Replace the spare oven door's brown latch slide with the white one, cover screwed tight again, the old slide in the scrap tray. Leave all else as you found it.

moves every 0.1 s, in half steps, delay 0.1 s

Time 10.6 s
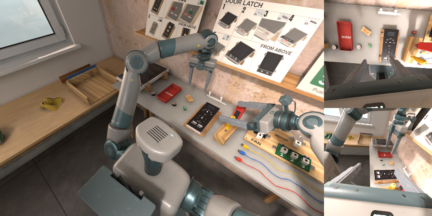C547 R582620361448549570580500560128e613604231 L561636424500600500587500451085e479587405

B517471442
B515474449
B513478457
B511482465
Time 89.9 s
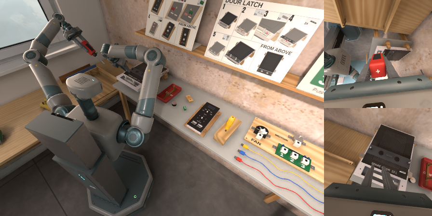C547 R436663510522584550592499461029e498602439 L363632533566571476535500594042e297621475

R563492476491420502500
R563498476491420502500
R565506475492420500500
R565514475490420499500
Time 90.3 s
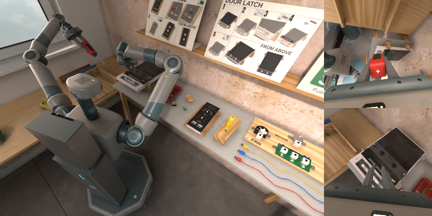C547 R446661507498586550600499505026e523611433 L363632533566571476534500594042e297621475

R566522473490420497500
R566526473493420496500
R568528472493420496500e569580482
R566528471493424494500e556570485
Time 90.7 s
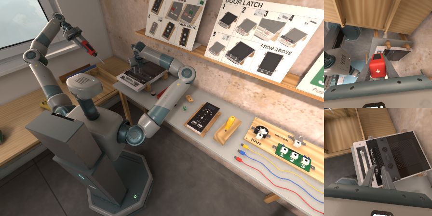C547 R456664503478589540587500549026e540625430 L363632533566571476534500594042e297621475

R548520476495444496500
hold
R508504492
hold
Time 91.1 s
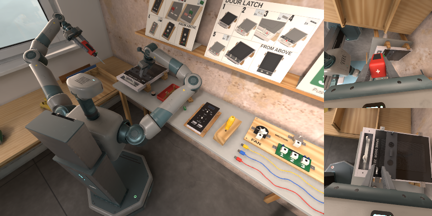C547 R465668499468590528566500575026e547634427 L363632533566571476535500594042e297621475

hold
hold
hold
R501520498
R499540498
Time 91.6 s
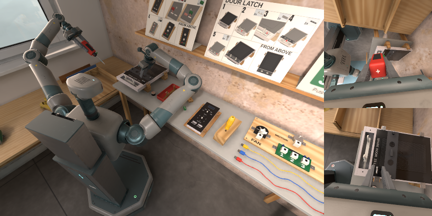C547 R465668499468591527565500576026e547634427 L363632533566571476535500594042e297621475

R499552498
R499550498
R499540498
R499530498
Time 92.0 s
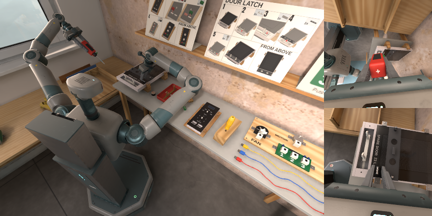C547 R465676500468591527565500576026e549638428 L363632533566571476535500594042e297621475

R501518496
hold
hold
hold
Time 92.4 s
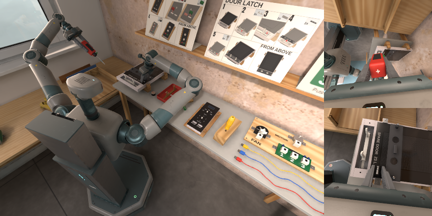C547 R465680499468591527565500576026e549640428 L363632533566571476535500594042e297621475

R501498498500500500474
hold
hold
hold
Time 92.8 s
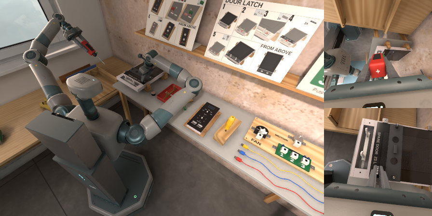C547 R464680500468591527565500576010e549640428 L363632533566571476535500594042e297621475

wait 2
R498478493
R491462489
R472462475
R451476459
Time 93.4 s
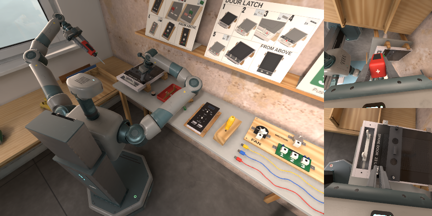C547 R464676499468591527565500576010e549639428 L363632533566571476535500594042e297621475

R436490449e479472509
R432498446
R450500457
hold
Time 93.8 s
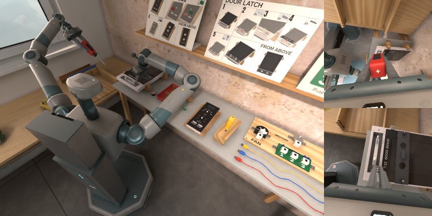C547 R454675491468591527565500576010e546634429 L363632533566571476535500594042e297621475

hold
R499498496
hold
hold
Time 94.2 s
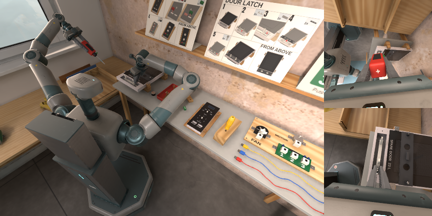C547 R451675490468591527565500576010e545633430 L363632533566571476535500594042e297621475

R498516499
R496530501
R496538499
R499532498502500501500
R503524497
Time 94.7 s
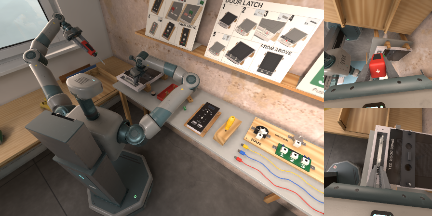C547 R451679490468591527565500576010e545635431 L363632533566571476535500594042e297621475

R504518495
R503512497
hold
hold
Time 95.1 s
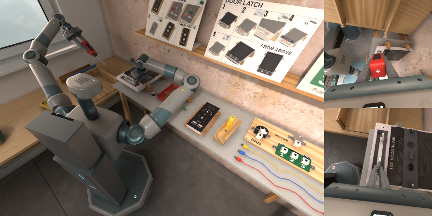C547 R451682490467590528565499576010e546637430 L363632533566571476535500594042e297621475

hold
hold
R501506496499500498510
R501506496499500498509
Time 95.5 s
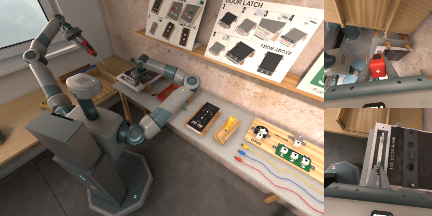C547 R451682490467590528565500576010e546637430 L363632533566571476535500594042e297621475

R501504498
hold
hold
hold
